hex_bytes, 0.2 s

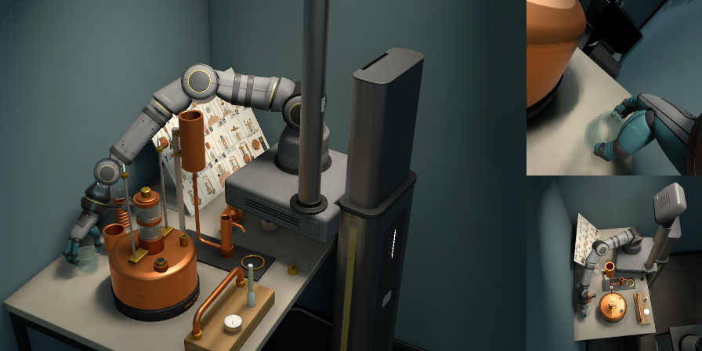R -438 1060 1336, 1 100 0, -64 1 -77, 50, tips 13 9 104, 18 71 105, 3 71 105. Base. Camera 1841, 0 53 85, 100 0 0

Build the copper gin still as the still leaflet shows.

805806601803800838917800800800800800800800800800800800800
